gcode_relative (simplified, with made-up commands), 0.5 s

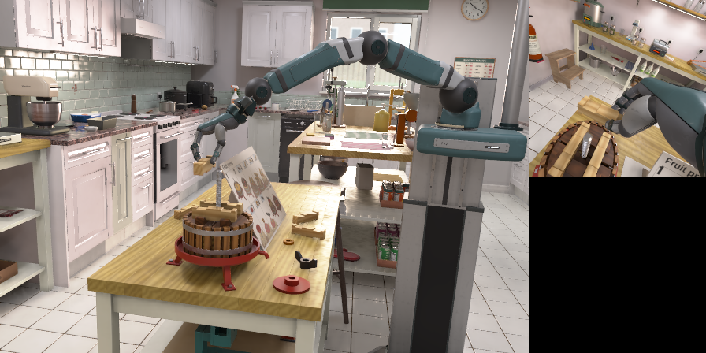R 533 -639 300, 39 4 -92, 13 -99 1, 19, tips 15 30 124, 20 63 125, 4 64 125. Base. Camera 1694 -91 531, -93 -30 -21, -32 95 4

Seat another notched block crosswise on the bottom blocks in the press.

G91 G1 X9.3 Y9.1 Z-60.9 A-0.9 B-0.5 C0.6 S3.8
